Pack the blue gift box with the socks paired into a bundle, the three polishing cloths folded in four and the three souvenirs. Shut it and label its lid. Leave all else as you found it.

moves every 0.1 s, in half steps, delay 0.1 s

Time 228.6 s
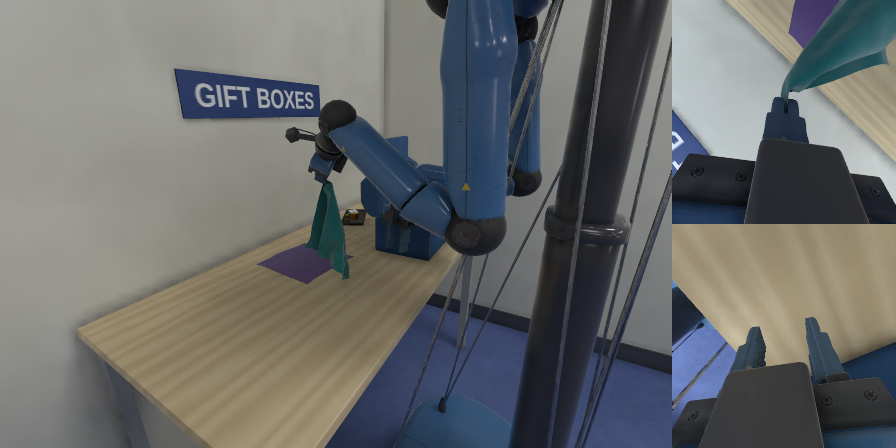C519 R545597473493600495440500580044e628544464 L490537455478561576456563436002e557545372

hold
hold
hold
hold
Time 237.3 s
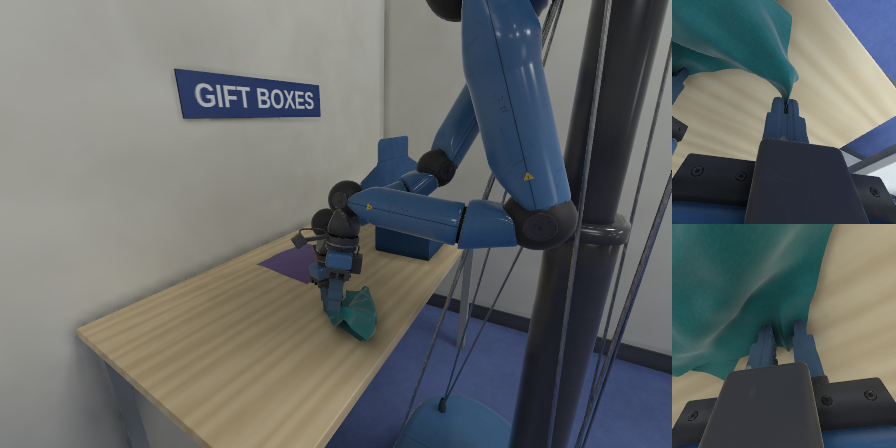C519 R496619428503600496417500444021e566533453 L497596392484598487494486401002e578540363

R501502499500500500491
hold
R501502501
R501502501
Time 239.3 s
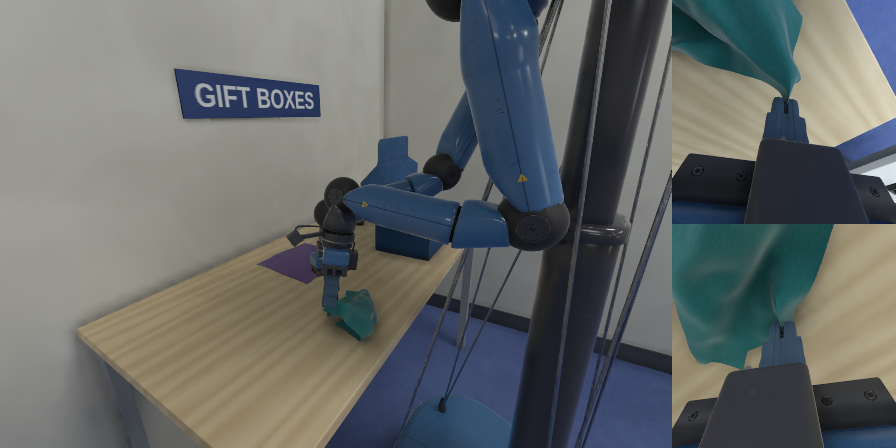C519 R495613431498600496408497461002e570536455 L494594393483598488507489401002e576541364

R495452523502532504500 L479486510504480507500
R495450523502532504500 L478486512504480507500
R495450523502532507500 L478484512506480506500
R495450526502532507500 L478482512506480506500
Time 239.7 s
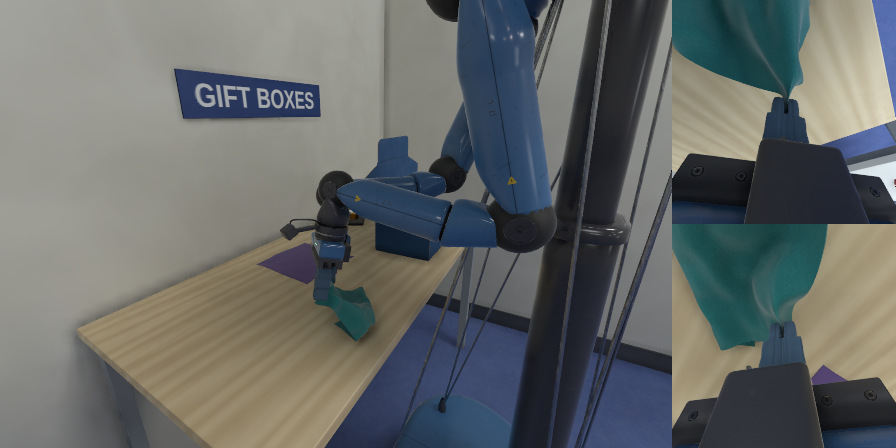C519 R494602436494600498401493485002e575538457 L489591396480597489523494403002e572542366

R495450526502532504500 L478482512506478506500
R495450526502532504500 L478482512506478506500
R496452524502532504500 L475480512506480506500
R495454523502532504500 L473480513506480506500
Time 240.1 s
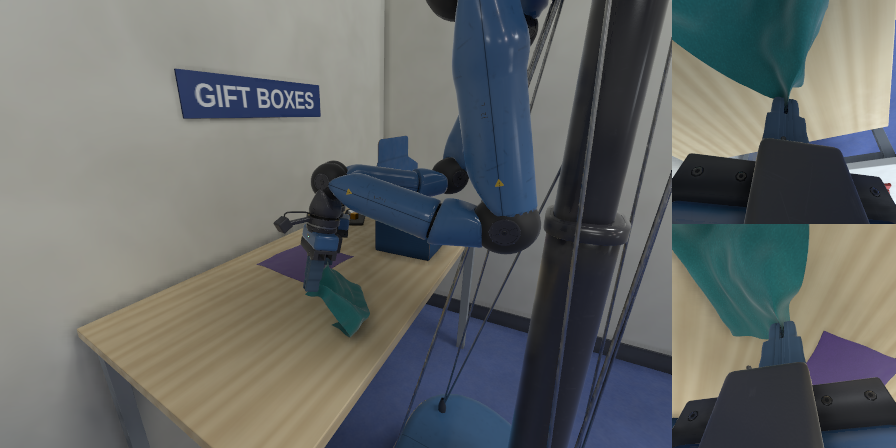C519 R493591442489599501401489509002e577539459 L484587398478597490538499408002e568543368

R494454524503530506500 L475478515506480506500
R494456524503522508500 L474476516507482510500
R495458526504516510500 L471470519507484513500
R494456527507512510500 L469466521509484514500
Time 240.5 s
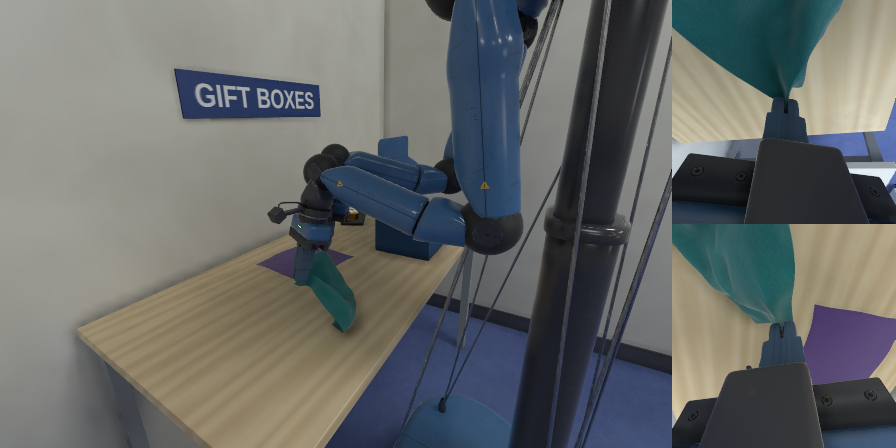C519 R492581447484599505405483528002e578539460 L478582402473596492551507414002e563544370

R492454526507512510500 L469462523507484515500
R491454527507512510500 L468458528507484515500
R492456528507512510500 L467456529509484514500
R492458528507512510500 L465454531509484514500
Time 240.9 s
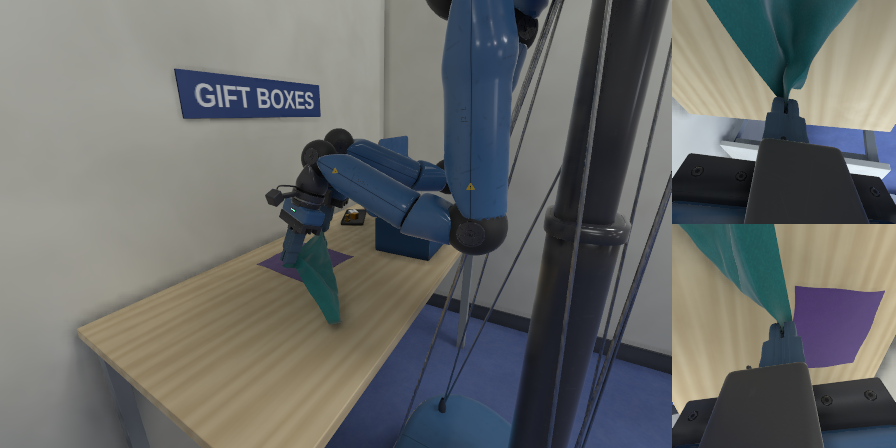C519 R490571453478597512410475535002e578540460 L472573408464593493560518422002e558545372

R492458528507512510500 L468454531509484514500
R492460528507512510500 L470454529507484515500
R494462527507512510500 L471456528507484515500
R495466523507512510500 L471458525507484513500
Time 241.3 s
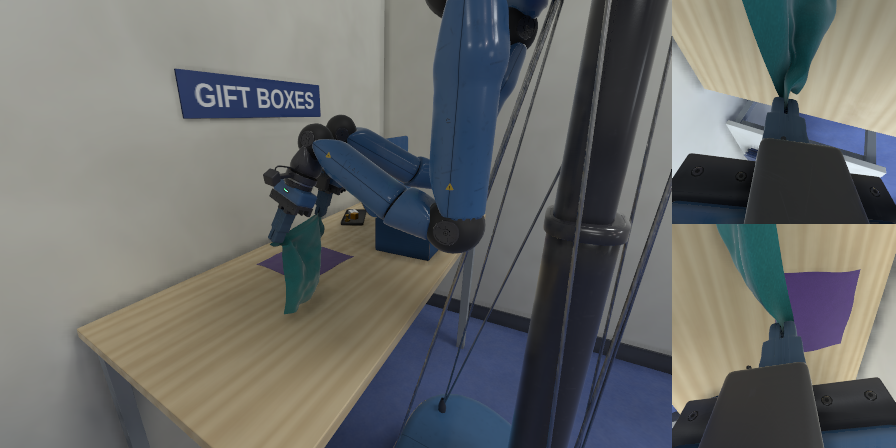C519 R489562459472594519416466541002e577539461 L465563414454589494566529431002e551546376

R495468520507512510500 L474462522507482513500
R496474518507512510500 L478470518507482515500
R498478517507512510500 L482476510506484514500
R500488511 L489486503503490508500
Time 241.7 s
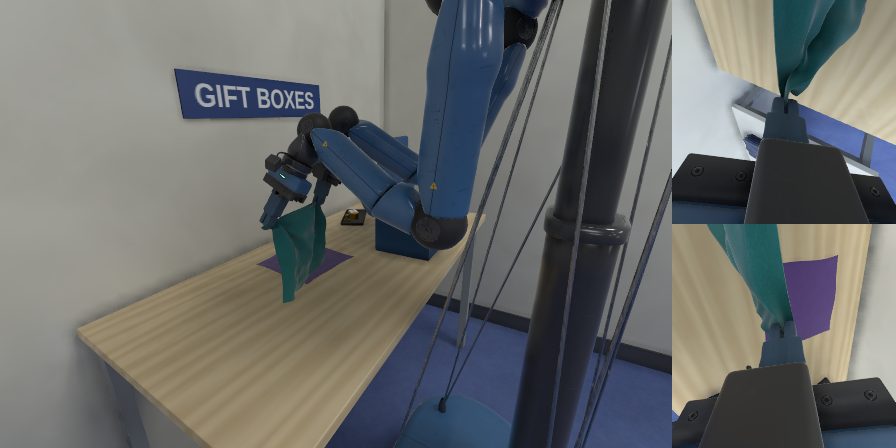C519 R487555463466591526422458547002e576539460 L459555420447584494570540441002e546546380

hold
hold
R503502503501502499500
hold
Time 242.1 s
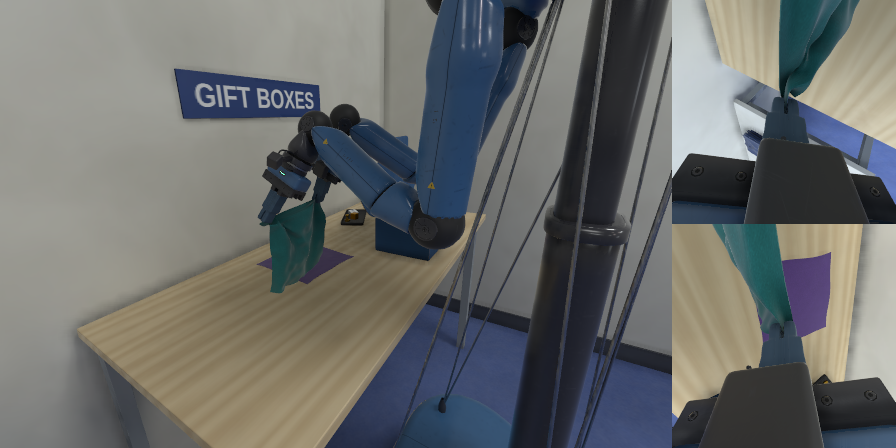C519 R487554464465590527424456547002e577539460 L459554420445583494571543444002e545546381

hold
hold
hold
hold
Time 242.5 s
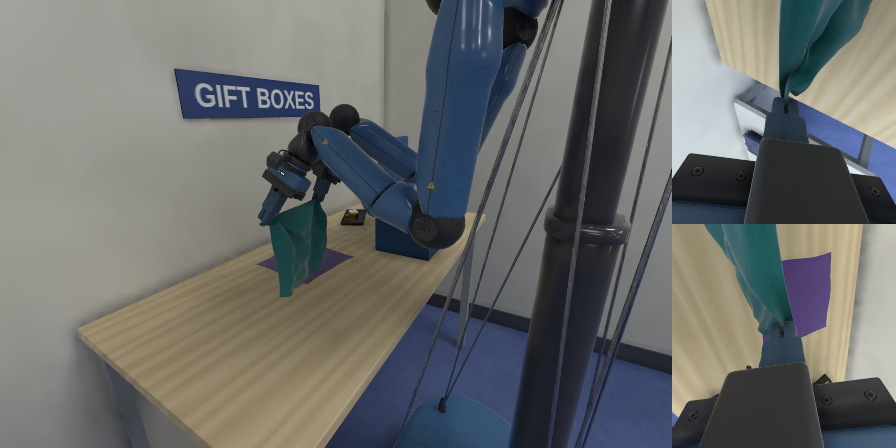C519 R487554463465590527424456548002e577539460 L459554420445583494571543444002e545546381

hold
hold
hold
hold
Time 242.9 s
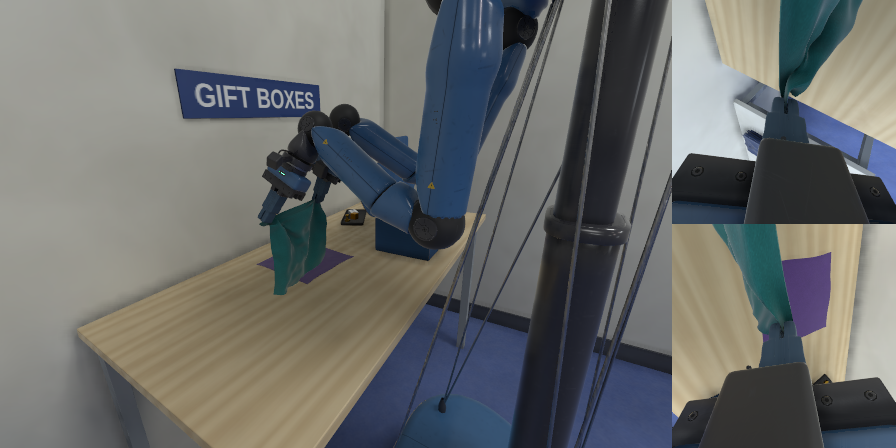C519 R487554463465590527424456548002e577539460 L459554420445583494571543444002e545546381

hold
hold
hold
hold
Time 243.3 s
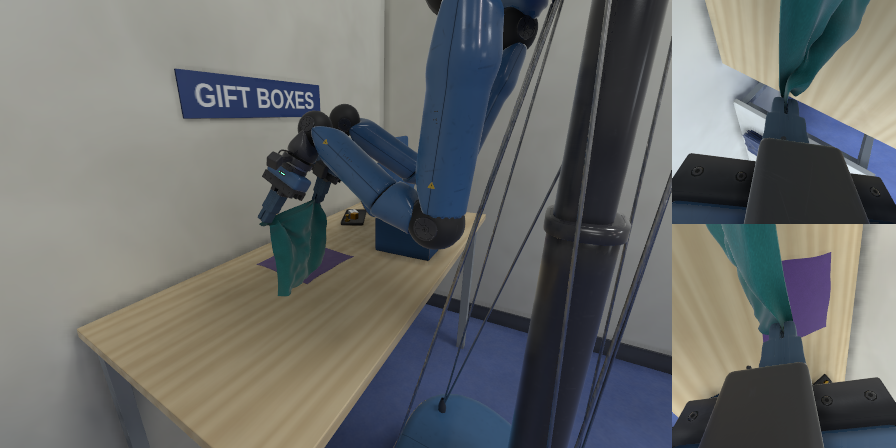C519 R487554463465590527424456548002e577539460 L459554420445583494571543444002e545546381

hold
hold
hold
hold
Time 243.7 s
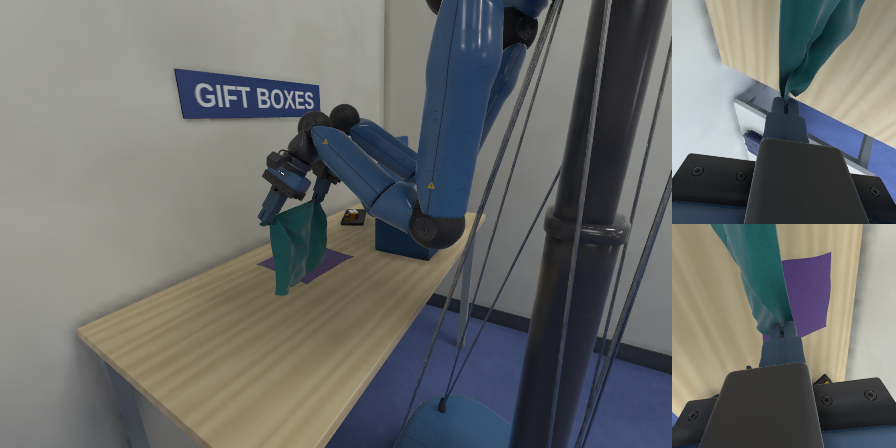C519 R487554463465590527424456548002e577539460 L459554420445583494571543444002e545546381

hold
hold
hold
hold
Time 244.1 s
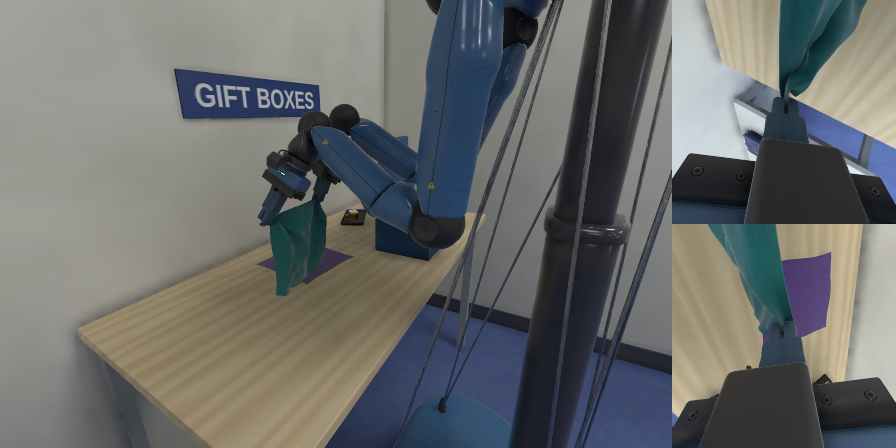C519 R487554463465590527424456548002e577539460 L459554420445583494571543444002e545546381

hold
hold
hold
hold
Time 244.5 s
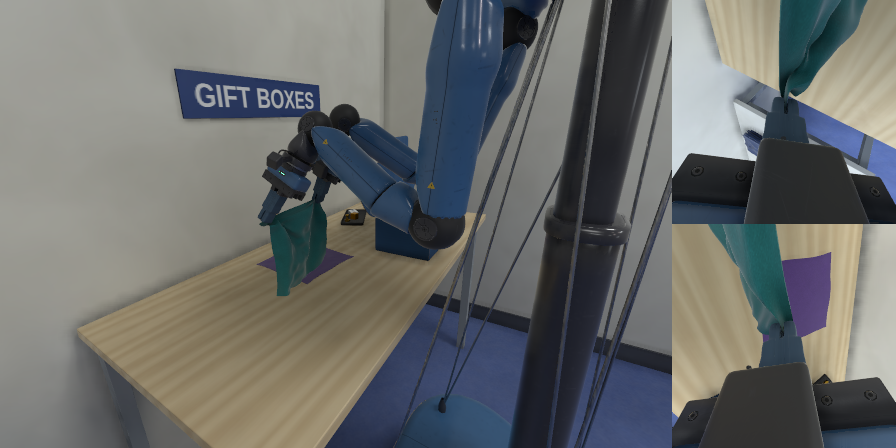C519 R487554463465590527424456548002e577539460 L459554420445583494571543444002e545546381

hold
hold
hold
hold
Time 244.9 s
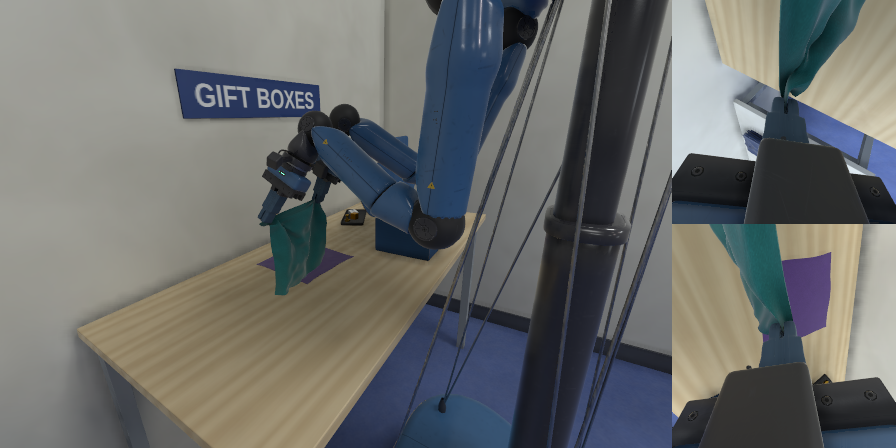C519 R487554463465590527424456548002e577539460 L459554420445583494571543444002e545546381

hold
hold
hold
hold
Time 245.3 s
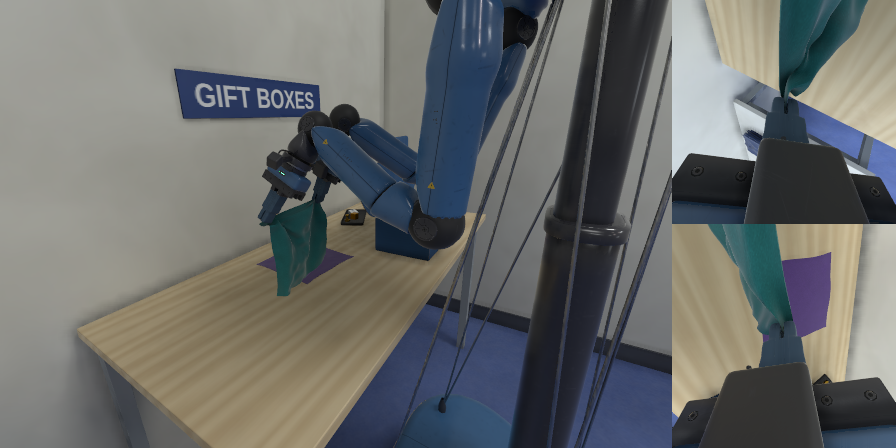C519 R487554463465590527424456548002e577539460 L459554420445583494571543444002e545546381

hold
hold
hold
hold
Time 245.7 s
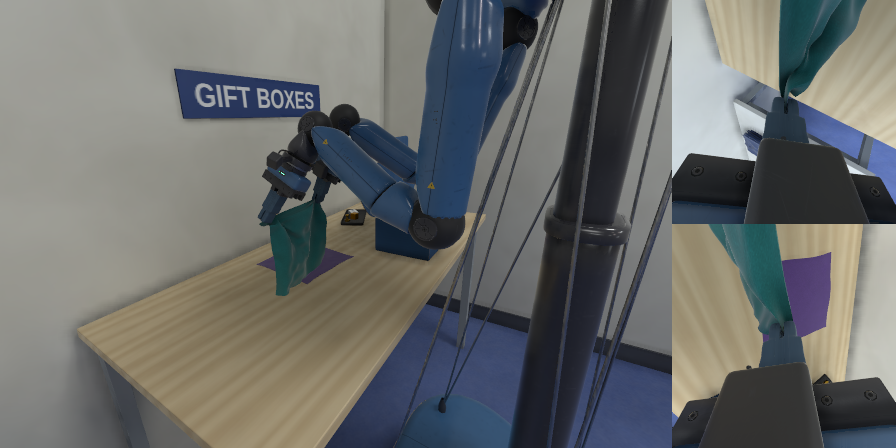C519 R487554463465590527424456548002e577539460 L459554420445583494571543444002e545546381

hold
R503506511501494499500 L511506497499490501500
R503512520501484499500 L524512501497482500500
R502516524499480499500 L531516502497478500500
R503516525499482499500 L534516502497478500500
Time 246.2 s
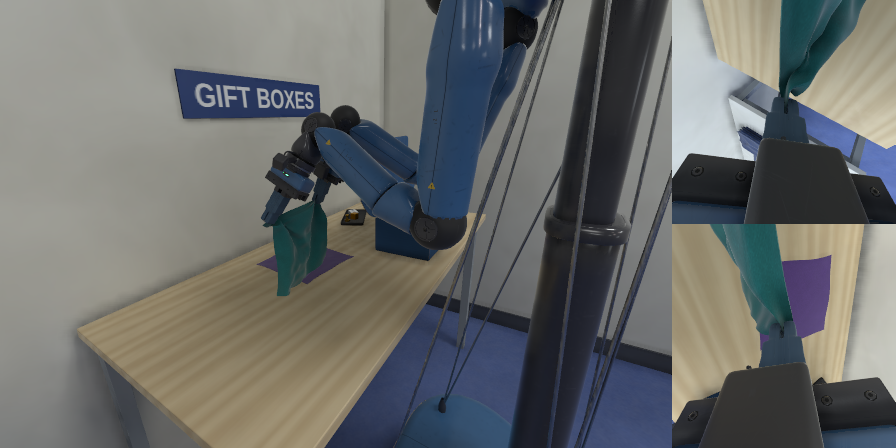C519 R487555465464590525421456543002e578540461 L461555421446583491574543448002e546546381

R503520523499482499500 L535520498497478497500
R506524517499482499500 L537524493497480497500
R516532507497488494500 L536534488498488493500
R528542496494494492500 L538544483498494490500
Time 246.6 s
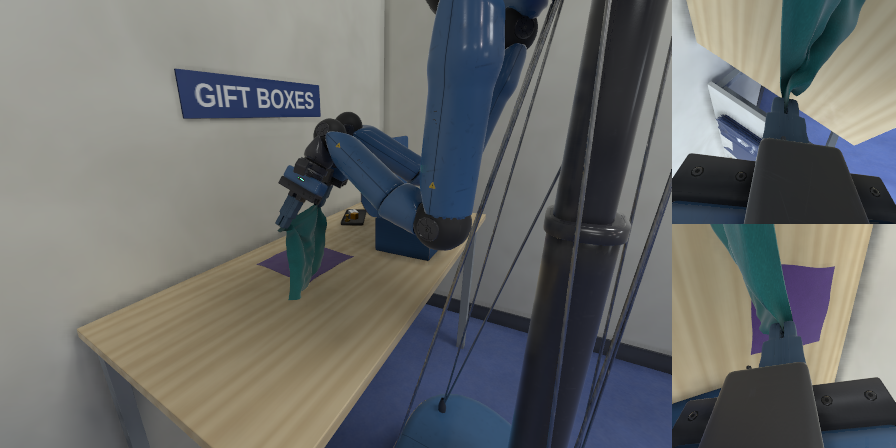C519 R488559469462591518415458533002e581541464 L469559422448584482582542460002e547546379

R541552489494498492500 L539552479498496487500
R548556485494500492500 L543558478498498487500
R552558483494500492500 L549560478500498489500
R558560483496500490500 L553560476501498487500
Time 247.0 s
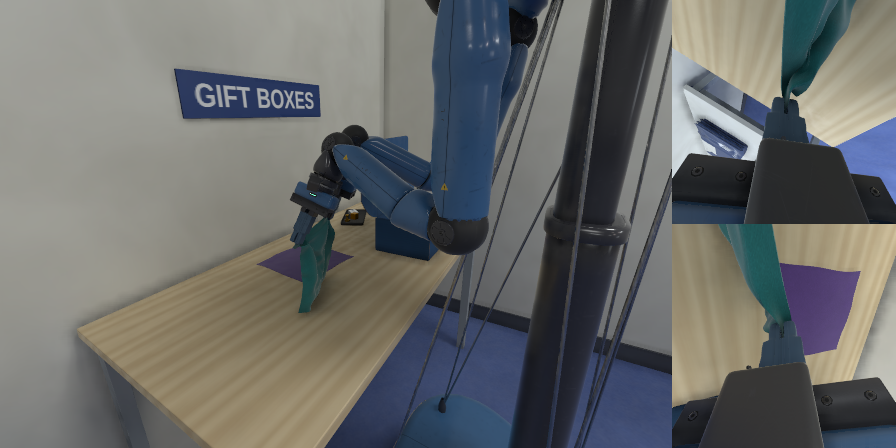C519 R495570467466593512412464532002e589543465 L477570419456588481586535462002e553546373

R560562483496500490500 L557562475501498487500
R563564480494500492500 L562564473500498489500
R565564479494498492500 L563566472501500490500
R565564479494498492500 L563566472503500489500
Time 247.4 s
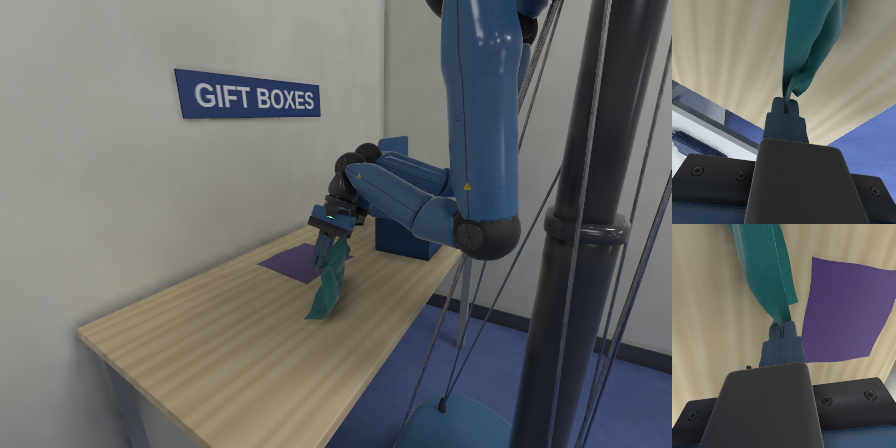C519 R507583462472596508410471534002e601545466 L490583414463591482589528463002e560544364

R567566479497500492500 L566568471501500490500
R572572477498500493500 L570572470500500492500
R576576475500500494500 L574574468501500493500
R579578475500500494500 L577576466501498493500
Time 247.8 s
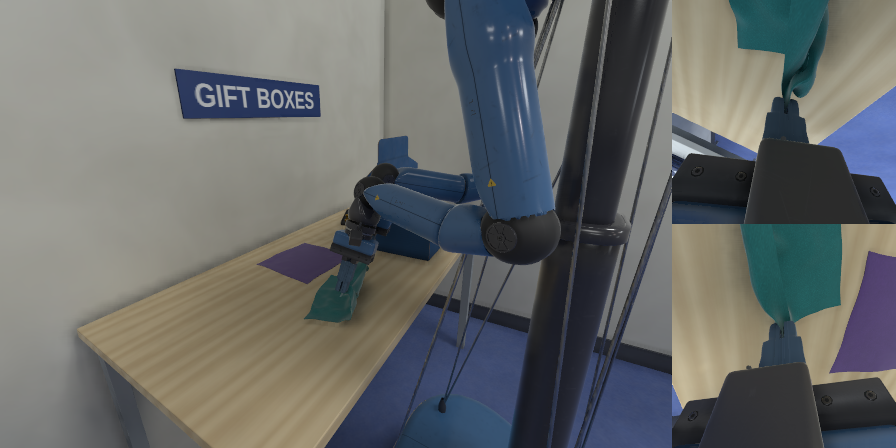C519 R521597457477597504409477534002e614546467 L503597409469594484590523463002e566540352

R574572477497500494500 L574572468501498493500
R567564479497500494500 L566566471501500493500
R553550485500500494500 L550550476503500491500
R537534491500500494510 L536534482503500491510
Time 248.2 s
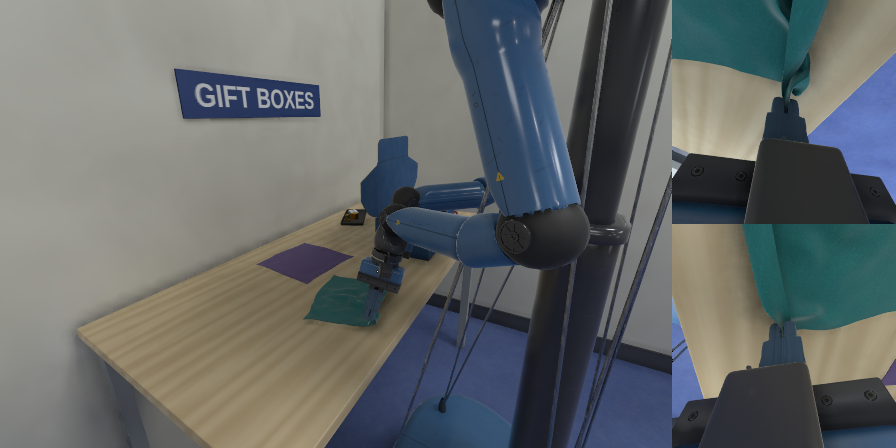C519 R535611452479598503408480534002e625545470 L517611404473595485591521464002e564536341

R521518495498500496508 L520518488500500494508
R513508498500500497518 L510506490497500497518
R507502498500500497500 L507502493
R507500498498498496520 L507500496500500497528
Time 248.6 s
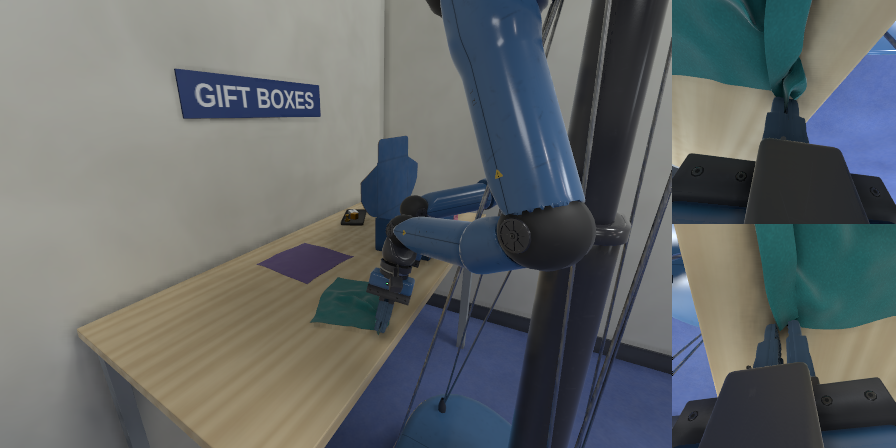C519 R541617450482598503408482534010e627544472 L523617401477596487592517464002e563535338

R508498497 L510500496498500496500
R511498497500500497530 L510498496498500496529
R511498497 L510498496
R511496497498500496500 L511496494498500496500
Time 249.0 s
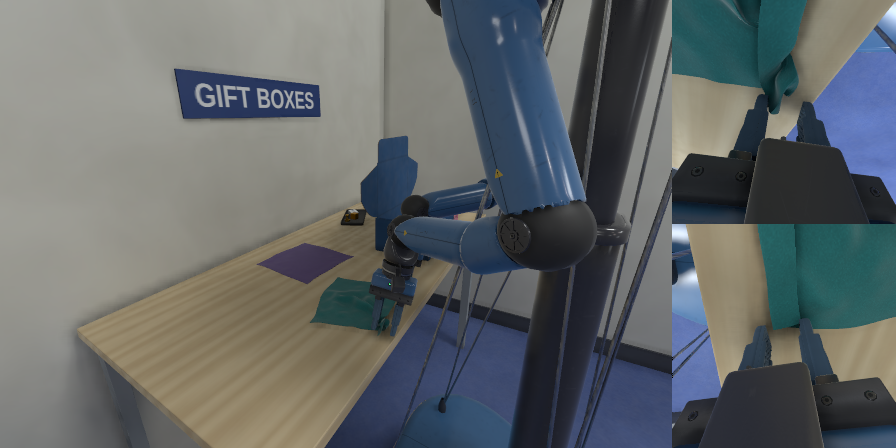C519 R543616450484599502407484534039e628544472 L525616400479597486592515464040e563535337

R511488497497500494500 L513488495500500494500
R511478497496500493500 L511478497503498491500
R513468498497500492500 L510468496503498489500
R513462498497500492504 L510460493503500489504
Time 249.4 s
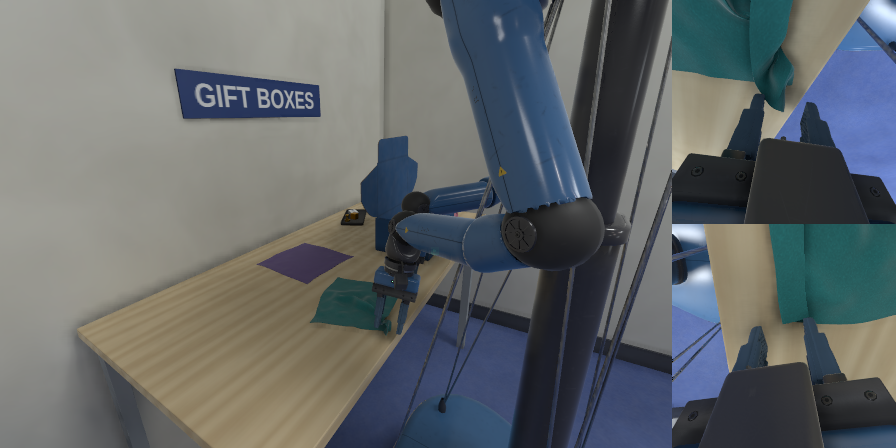C519 R545615449487599501407488534040e628544472 L527615400482597486593512465040e564534336

R510462498497500492500 L510462493503500489500
R508468500498500490500 L507468496503500491500
R504482498 L504482498500500494500
L500494500500500497500
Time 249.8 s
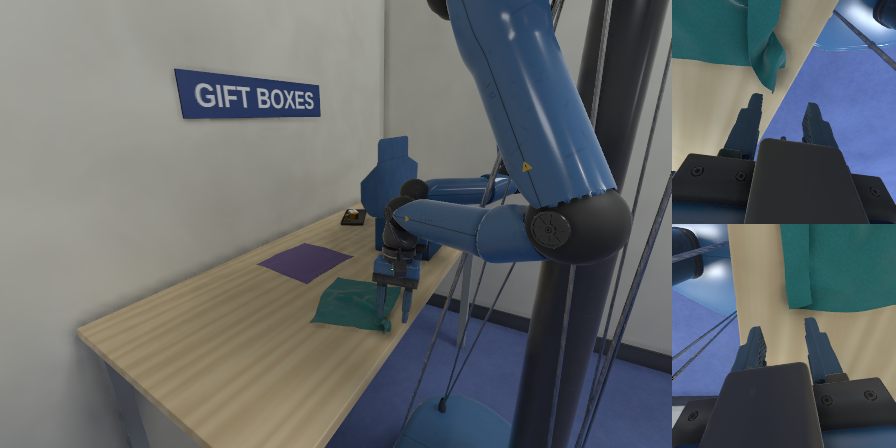C519 R548606449495600498406495534044e628544471 L530606398491599488594505465044e570532335

hold
hold
hold
hold
R479502508499498499500 L485504510504498498500
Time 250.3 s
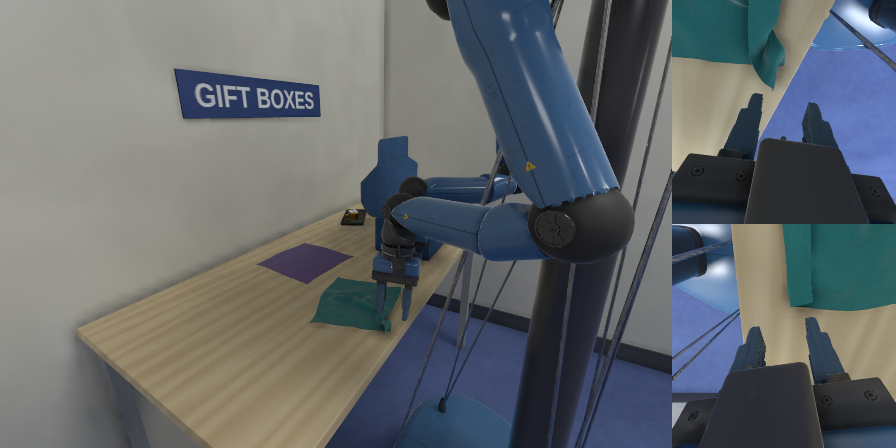C519 R548605449495600498406496534044e628544471 L530605398492599488594503465044e571532336

R458506515499496499500 L467506523508496494500
R445508520499496499500 L456508532510496493500
R438508521500496497500 L451508537510496496500
R438506521500496497500 L450508535510496496500
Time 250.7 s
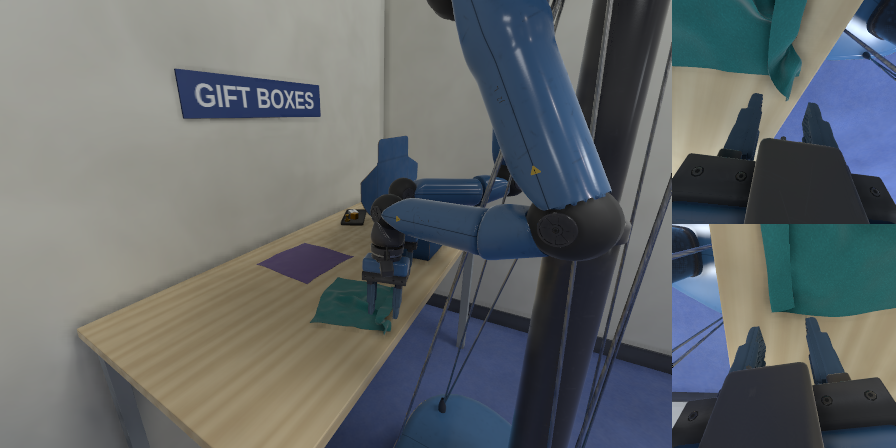C519 R542606451496600497406497533044e621545469 L525606401495600492594502467044e575535345

R442506520 L453508532510498496500
R451506517500498497500 L461506529510496496500
R464504512500496497500 L471504522510496496500
R480502506 L483500512
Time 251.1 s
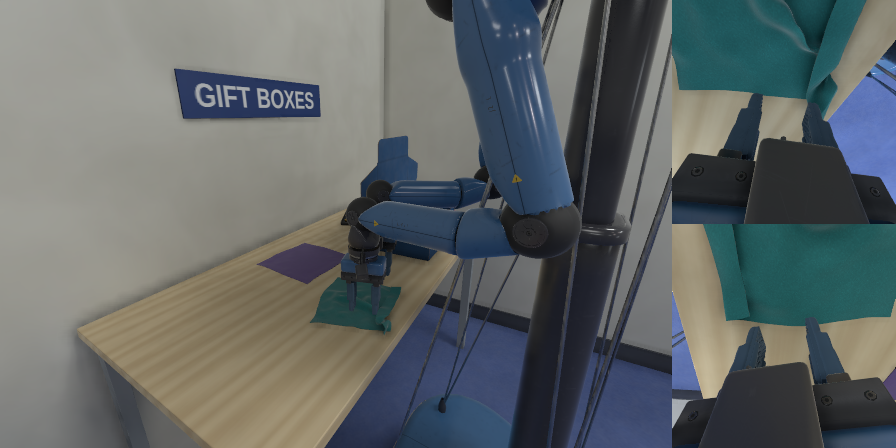C519 R529608455498600497405499530044e608546466 L515608409499600500595501470044e573540356

R494500503 L496498504503500500500
hold
L501500499
hold
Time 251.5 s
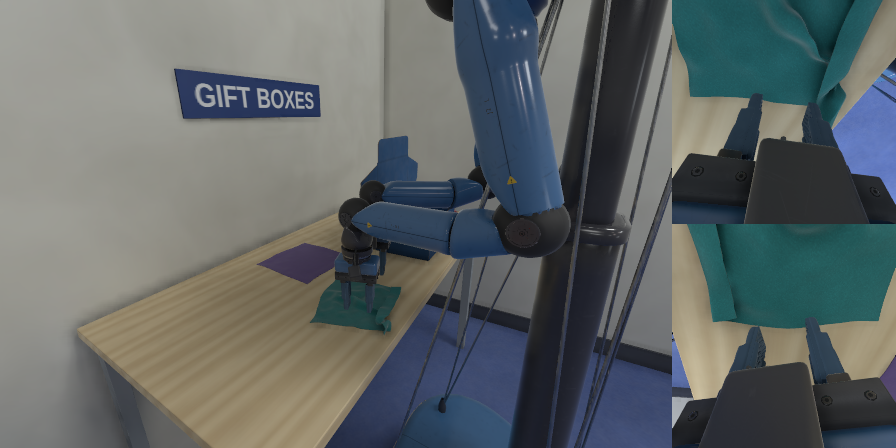C519 R525608457499600497404500529044e605546466 L512608411501600504596500471044e572540358

hold
R499514499500504500500 L500514500500498500500
R500528500500506500500 L500528500500494500500
R500534500500508500500 L499534501500494500500
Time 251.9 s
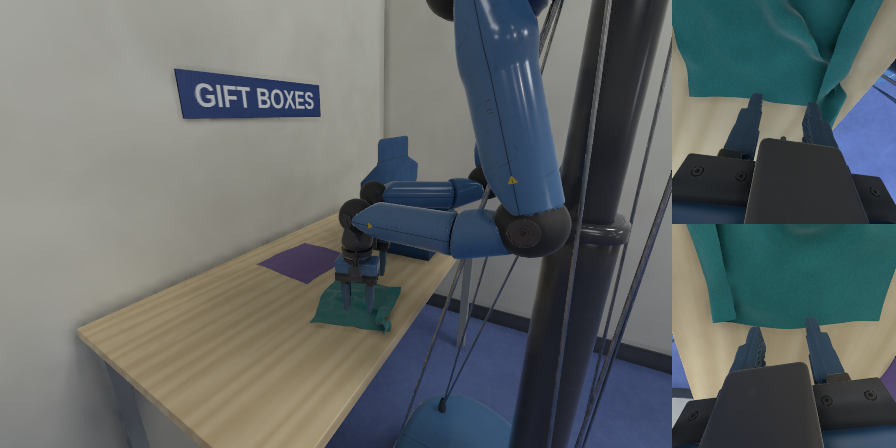C519 R526609457499600497404500529044e605546466 L512609411501600504596500471044e572540359

R499534501500508500500 L499534501500494500500
R499530501499508501500 L500530500500494500500
R500524500499508501500 L500522500500494500500
R501516499 L500516500
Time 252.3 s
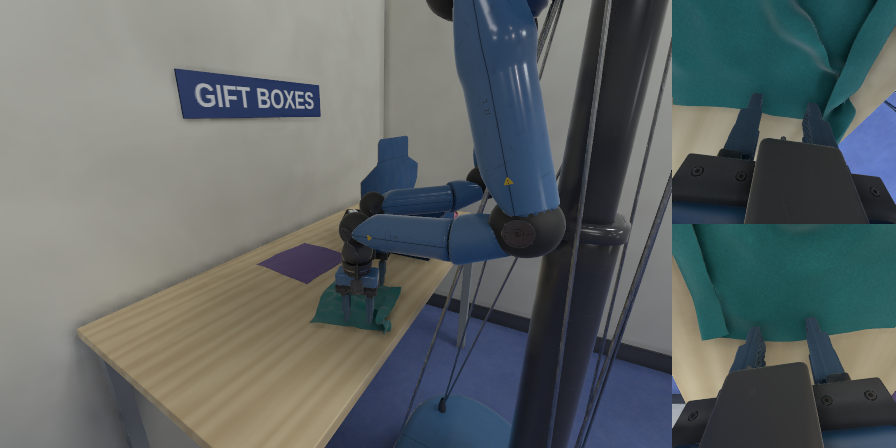C519 R525617457499600496407500536044e604546466 L511617411501600504597500476044e571541359

R500508500 L499510501
R500504500 L500504500
R500504500 L500504500
R500504500500500500490 L500504500500500500490
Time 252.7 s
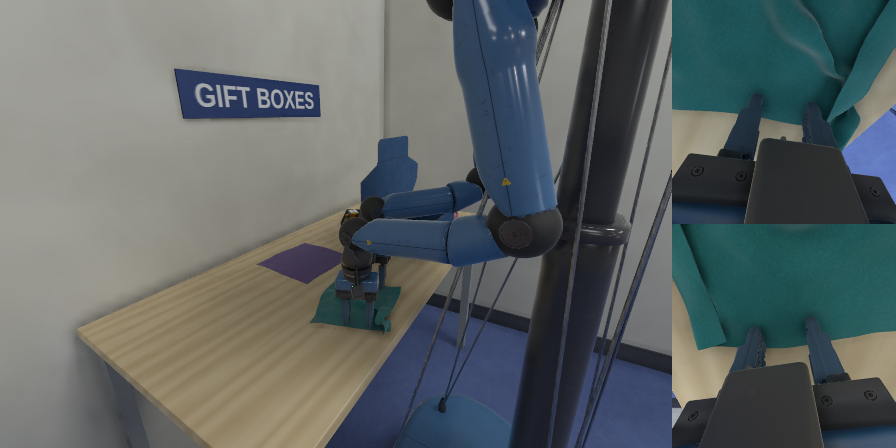C519 R525619457499600496407500538044e604546466 L511619412501600503597500478044e570541360

R500504500500500500490 L500504500500500500490
R500504500500500500490 L500504500500500500490
hold
hold
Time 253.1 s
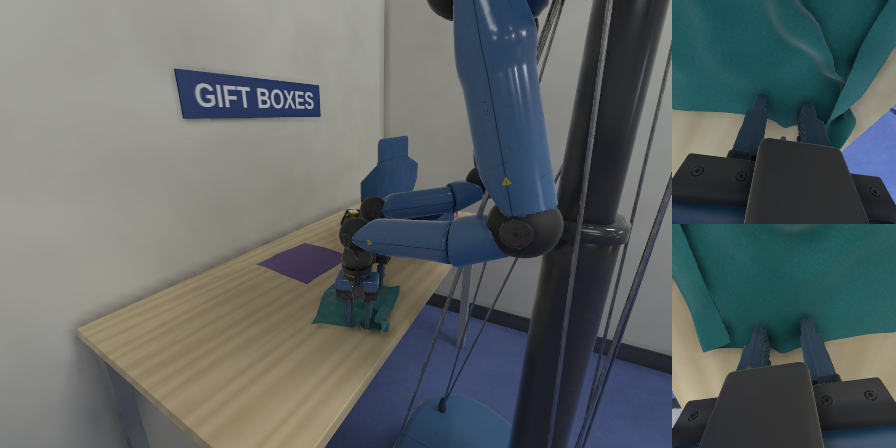C519 R525619457498600497407500538034e604546466 L511619412500600503597500478034e570541360

R500504500500500500494 L500504500500500500494
hold
hold
hold
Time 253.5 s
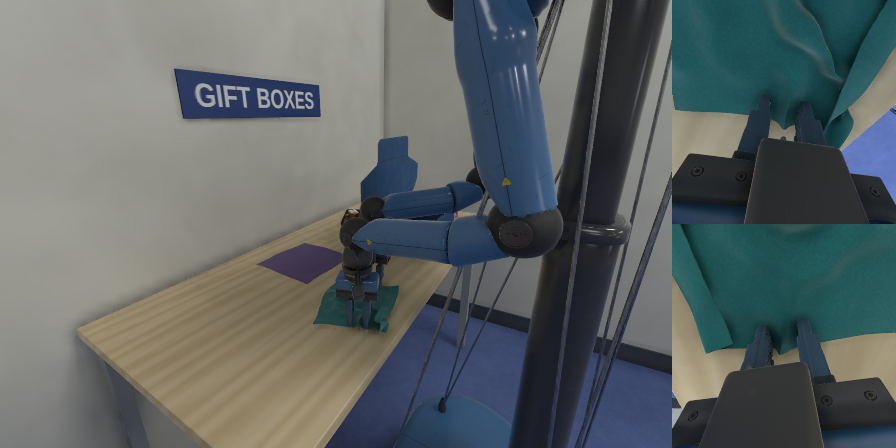C519 R525619457498600497407500538029e604546466 L511619412500600503597500478028e570541360

R501504501500500500492 L500504500501500499492
hold
hold
hold
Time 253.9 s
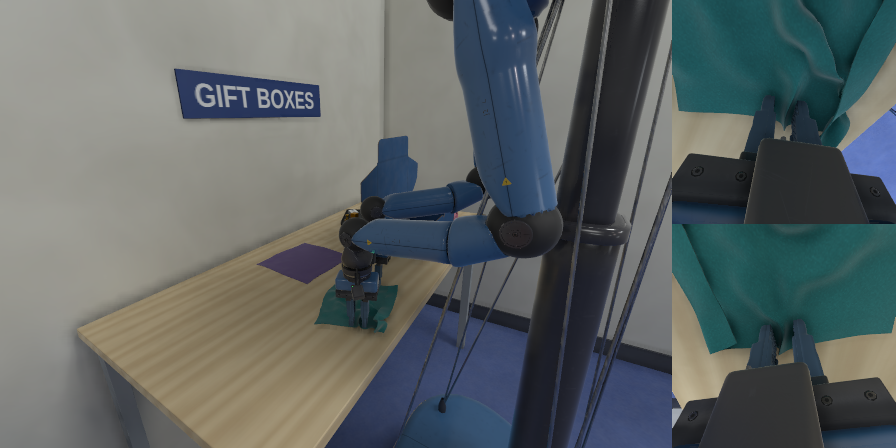C519 R525619457498600497407500538021e604546466 L511619412501600504597500478021e570541360

R500504500500500500492 L500504500500500500492
hold
hold
hold
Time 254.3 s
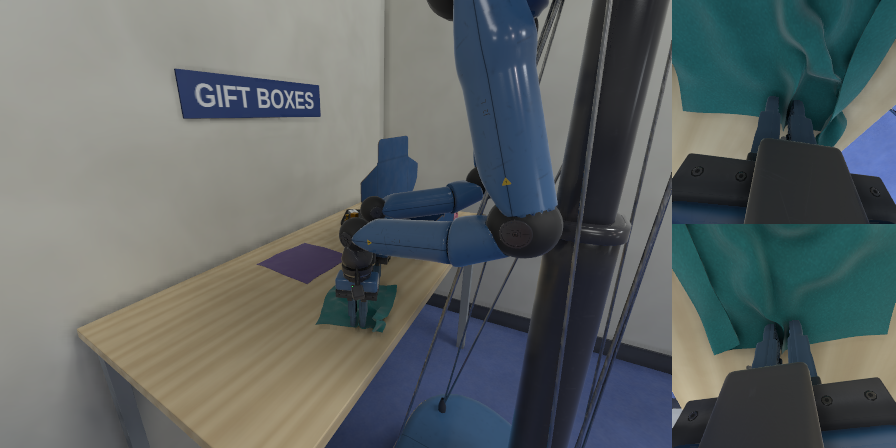C519 R525619457498600497407499538013e604546466 L511619412501600504597500478013e570541360

R500502500499500499494 L500502500500500500494
R500502500499500499494 L500502500500500500494
R501504501 L500502500500500500495
R501502501500500500495
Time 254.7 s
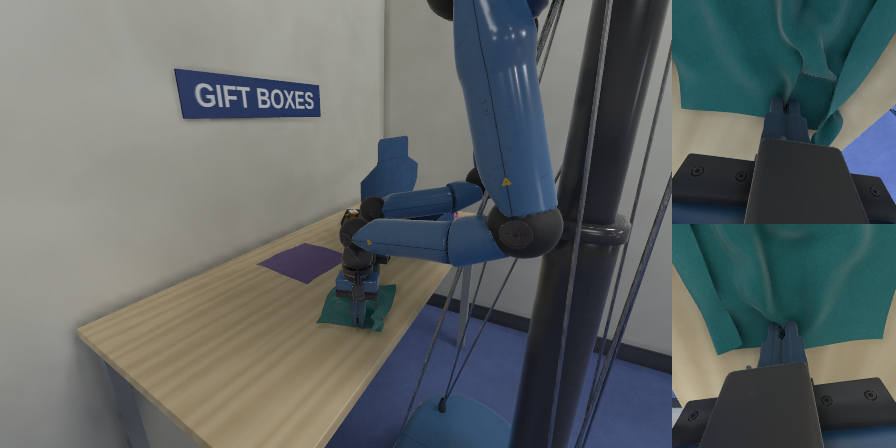C519 R525619457499600497407500538004e604546466 L511619412501600503597500478004e570541360

hold
hold
hold
hold
